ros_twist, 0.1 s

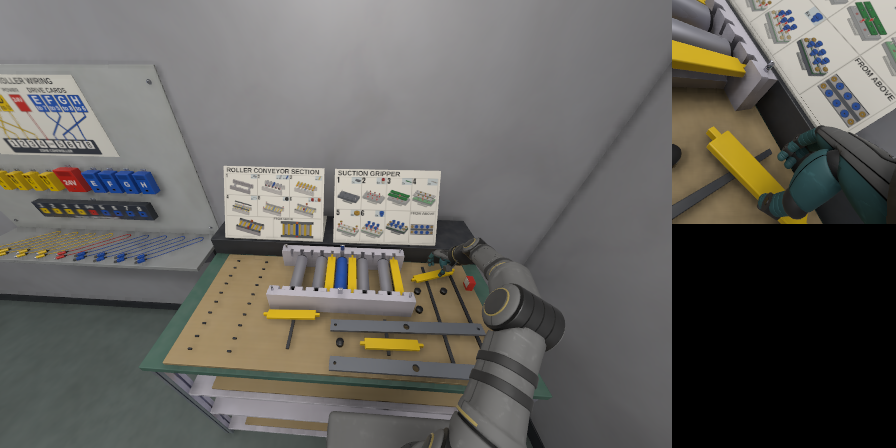R 630 -181 63, 0 0 -100, 94 33 0, 42, tips 12 12 104, 18 67 105, 4 67 105. Base. Camera 27 163 715, 80 5 -60, 6 -100 0

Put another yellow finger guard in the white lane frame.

twist: {linear: {x: -0.006, y: 0.000, z: -0.054}, angular: {x: 0.00, y: 0.00, z: 0.00}}
gripper: {position: 0.037}
thumb: {thumb_x: 0.000, thumb_y: 0.010, thumb_z: 0.000}
index: {index_x: 0.000, index_y: 0.010, index_z: 0.000}
middle: {middle_x: 0.000, middle_y: 0.020, middle_z: 0.000}
cmd_vel: {linear: {x: 0.000, y: 0.000}, angular: {z: 0.00}}
